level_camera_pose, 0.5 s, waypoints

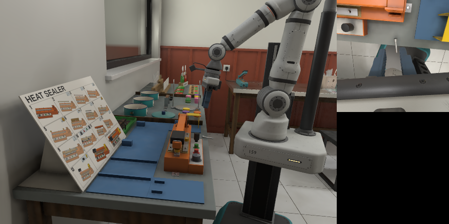R 168 244 1011, -15 99 -6, -5 5 100, 24. Base. Camera 1201, 1 27 96, 100 -3 0
R542561503485599494495505600024 B500500500

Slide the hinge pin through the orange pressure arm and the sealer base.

R542592503485599494495505600024
